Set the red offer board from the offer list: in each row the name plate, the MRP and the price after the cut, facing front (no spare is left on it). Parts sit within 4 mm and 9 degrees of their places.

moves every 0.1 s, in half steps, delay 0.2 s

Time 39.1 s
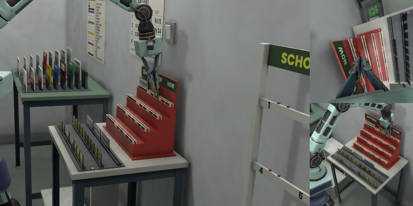C514 R506584649520598507410521462003e411486635

R508500502
hold
hold
hold
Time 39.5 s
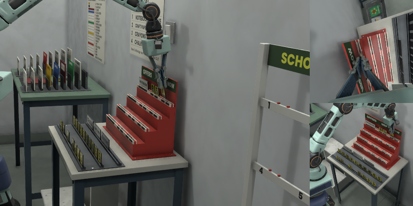C514 R510583649521598507410522462003e413488635

hold
R502508501502500501500
R504516500
R504518500
R502514501
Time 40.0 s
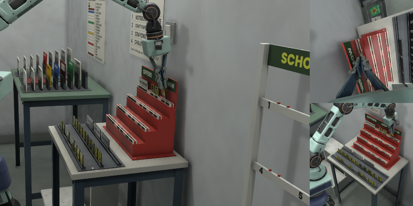C514 R511585649521598508410522463003e414489635

R500510500
R500510500500502500510
R501506498500502500506
R500502500500500500500
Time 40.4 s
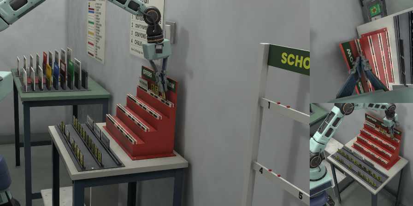C514 R511588650521598508410522463005e414490635

hold
R500498500
R498488499
R494476499
R482474503
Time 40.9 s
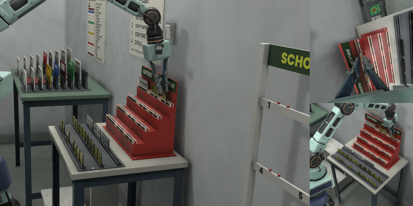C514 R511588650521598508410522463012e414489635

R470482513
R450496527499500502500
R431510539498500503509
R419522548498500503500
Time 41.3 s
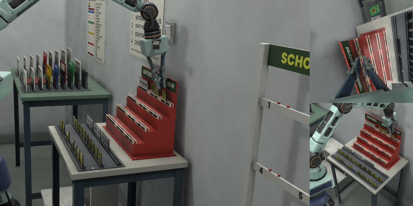C514 R506583651521597508410522463012e409483636

R413530551499500506500
R412534553498500508500e461478531
R414536552498500508500e466484536
R412538556498500508500
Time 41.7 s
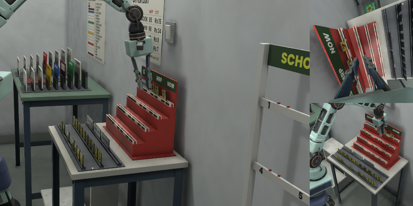C514 R488588661518598507409519463021e399477641

R413540551497500510500
R414540552497500510500
R414542552497500510500
R414542552497500510500
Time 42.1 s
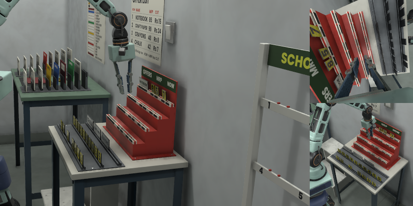C514 R469597672512599505408513463021e393475648

R414542552497500510500
R416544553497500510500
R416546553498498508500
R417546552497498505500
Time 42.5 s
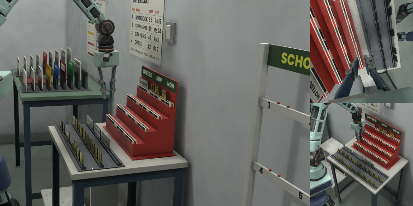C514 R450606684506600502407506463021e389476655

R417548552497500505500e478518547
R419548553e478520547
R421550549500500504500e479522544
R428548544
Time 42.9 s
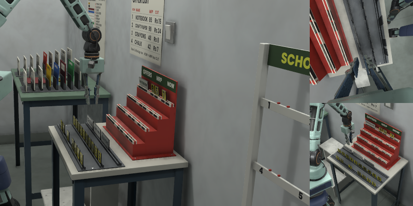C514 R432617695502600500407501462021e384480664

R439548538
R456538528
R475526516
R490514506
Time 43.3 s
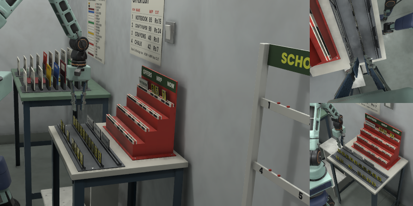C514 R416628704500600499408500462021e380485672

R496508502
hold
hold
hold
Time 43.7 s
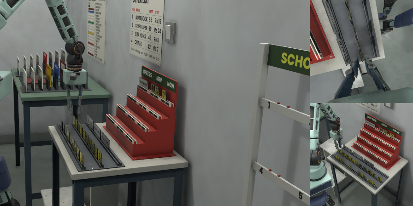C514 R414631705500600500408500462021e380486674

R501506498
R501514498
R500522500
R500524500
R500520500
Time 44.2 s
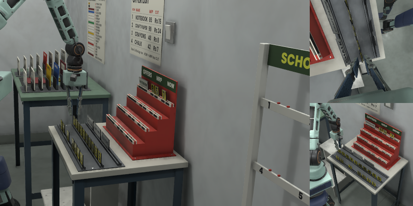C514 R414633705500600500408500462021e381488675

R500512500
hold
R502500501
R502500501500500500479
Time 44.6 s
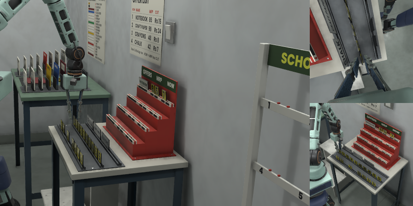C514 R414636705500600500408500462021e383490676

hold
hold
hold
hold
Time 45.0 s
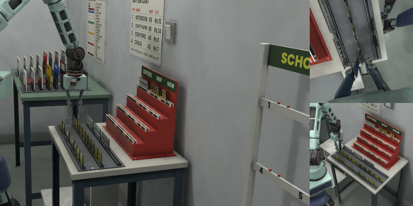C514 R414636705500600500408500462021e383490676

hold
hold
hold
hold
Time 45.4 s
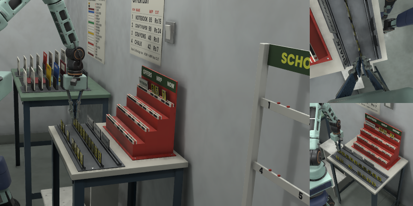C514 R414636705500600500408500462003e383490676

hold
R500498500
R500484500
R500468500
R499448497
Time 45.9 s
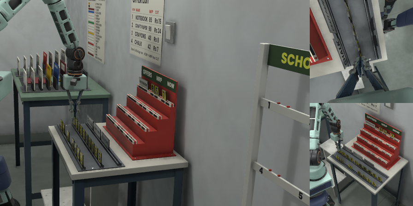C514 R414636705500600500408500462003e382489675

R502436497
R515434486
R530440471
R549446455501500498500e500468461
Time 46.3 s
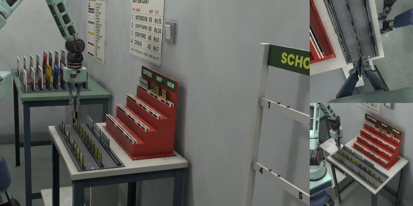C514 R415624705500600500408500462003e378481669

R563446442502500497500e503470455
R569448436500500496500e509474452
R575452435501500494500
R576456436501500494500
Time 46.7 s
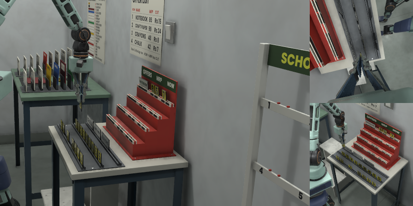C514 R427612694502600501408502462003e380474659

R576458433501500494500
R578460432502500492500
R580462433503500490500
R581462436503500490500
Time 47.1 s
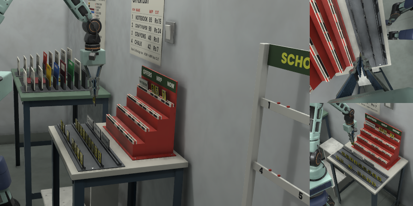C514 R444602680506600503408507462003e383470649

R582464434501500491500
R583468437501500491500
R583468437502502492500e525506477
R585470436502502492500e528508479
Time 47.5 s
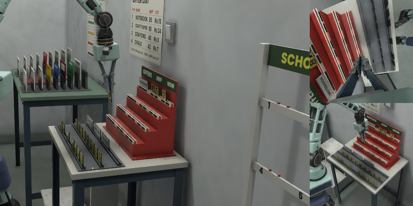C514 R462593665513599505408514462003e388470641

R587472437502500492500e535514476
R591474439502500492500e540518475
R590476441e543524477
R594478446502500497500e551532479
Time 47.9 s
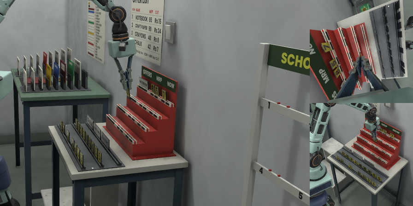C514 R481587652518598507409519463003e396473636

R595482451502500497500
R592490461
R586498471
R565504487
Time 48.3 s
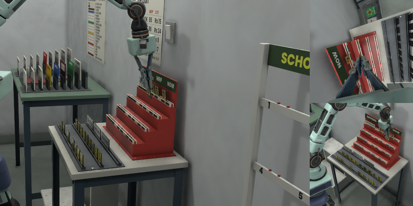C514 R501582641519598508409521463003e409482632

R542506499
R521504503
R509502501
hold
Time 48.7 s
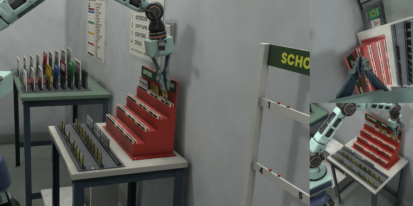C514 R514583639520598508410521463003e416490631

R500500500
hold
hold
hold
R502504501499500497500
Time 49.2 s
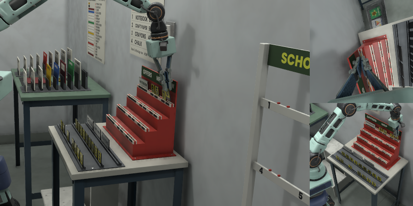C514 R514583639520598508410522463003e416490631

R502506504
R502508504499500497500
R502510501
R500512500
R500512500
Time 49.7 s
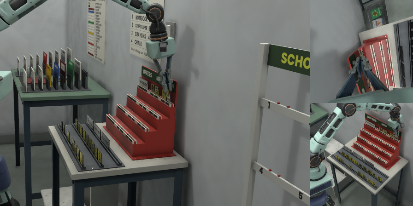C514 R515585639522597507410523463003e416490631

R500512500
R502510501500500500510
R502506501500500500506
R500502500
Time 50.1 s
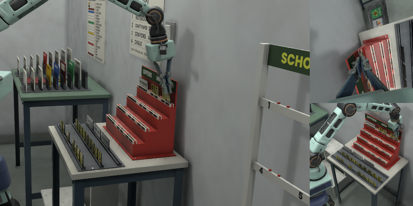C514 R515587639522597507410523463003e417491631

hold
R498498499
R498488499
R494478499
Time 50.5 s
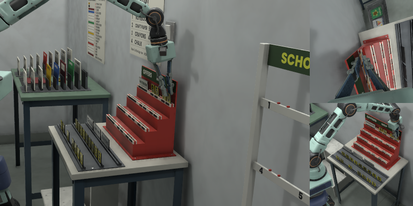C514 R515588639522597507410523463012e417491631

R485470503
R473472507
R453488517501500503500
R436508528500500504509
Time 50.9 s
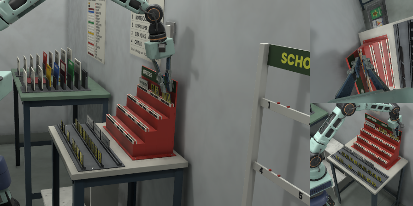C514 R513583640522597507410523463012e413486631

R423526537497500505500e461470528
R417538540496500507500e463476532
R416546542497500510500e472484528
R419550541496500511500
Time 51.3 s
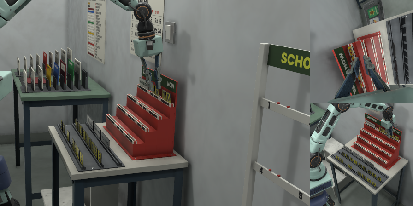C514 R498586646520598507409521463021e404479636

R420554539495500513500
R421556540496500514500
R421558540497500512500
R423560541496500511500
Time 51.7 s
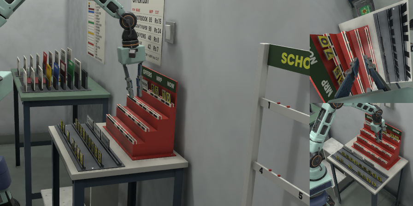C514 R480597654512599503408512462021e400478641

R423560541496500511500
R427562539497500510500
R428564537499500506500e497516537
R431564539500500504500
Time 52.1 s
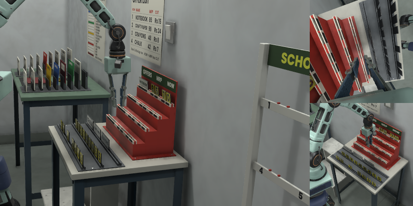C514 R463611663504600500407503462021e399480648

R439560534
R450554527499500502500
R467544518
R482530511
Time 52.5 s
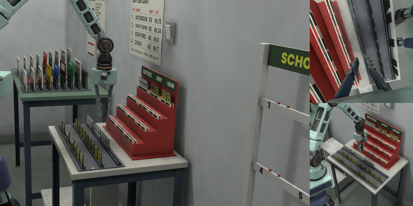C514 R449624670501600500407501462021e399484656

R493516505
R497506501
hold
hold
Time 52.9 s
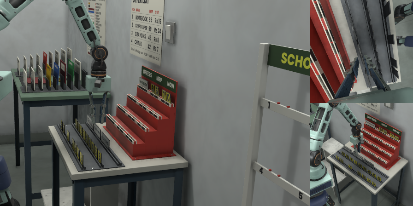C514 R445630672501600499407500462021e400486657

R500500500
hold
R500502500
R501510503
R501518503
R501530503
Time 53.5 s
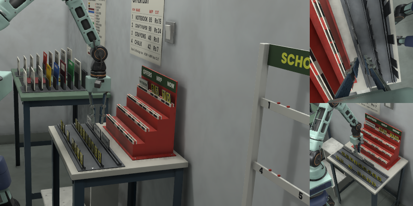C514 R445631672501600499407500462021e401487657

R502534501
R500528500
R500516500
R500508500
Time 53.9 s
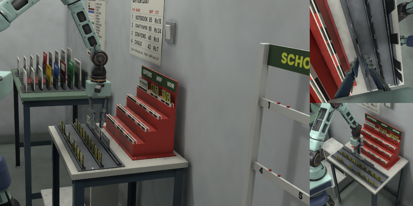C514 R445637673500600499407500462021e404491659

hold
hold
R500500500502500501479
hold
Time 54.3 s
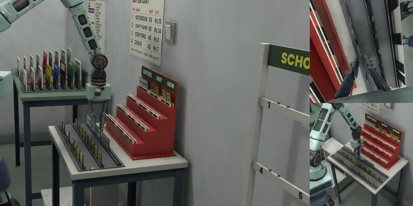C514 R445639673501600499407500462021e404492659

R500500500500500500500
hold
hold
hold
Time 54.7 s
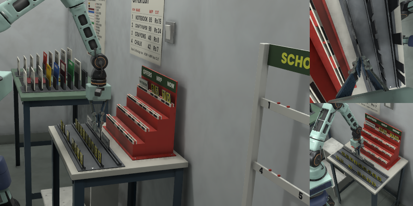C514 R445639673500600500407500462003e405492659

R500498500
R500488500
R500476500
R508460507
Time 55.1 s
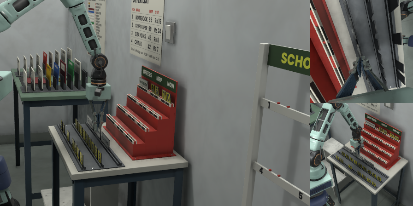C514 R445638673500600500407500462003e404491658

R517446514e471474502
R532432525
R545426535
R552428542
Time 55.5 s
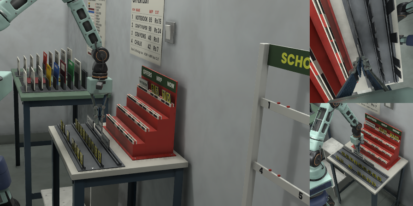C514 R448628675500600500407500462003e399486658

R557432545
R559434546
R563436548
R564440549
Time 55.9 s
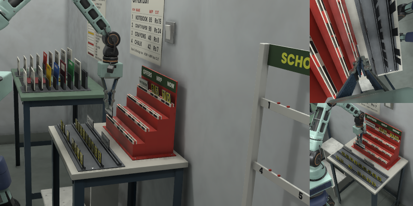C514 R459612684500600499407500462003e398485659

R566444550
R562458545e524538518
R556472539
R541486528
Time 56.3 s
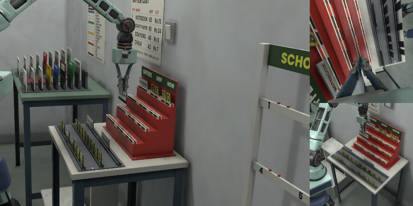C514 R472599695500600499407500462003e402492662

R530496515
R515502506
R507502504
hold
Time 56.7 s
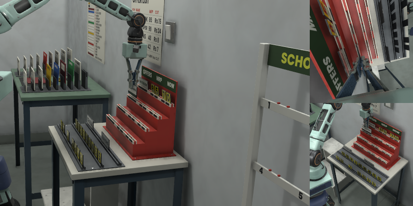C514 R481597700500600499407500462003e406498663

hold
hold
R500508500
R500516500
R500520500
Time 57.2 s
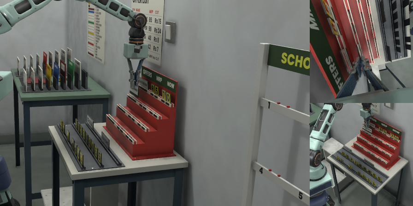C514 R481597701500600500407500462003e407499663

R498518499
R498516499
R500514500500500500510
R500508500500500500506
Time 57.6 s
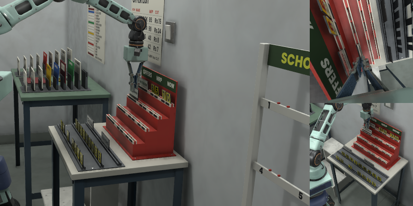C514 R481601701500600500407500462003e407500664

hold
R500500500
R500498500
R500488500
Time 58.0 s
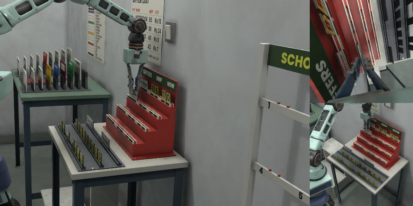C514 R481602700500600500407500462012e407500664

R500474500
R498464496
R494464487
R484478468
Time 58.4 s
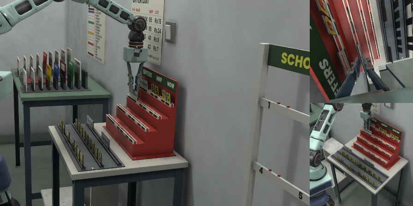C514 R481599700500600500407500462012e406498663

R475494447500500500509
R466506427
R458514413e472450468
R456520408e475456467
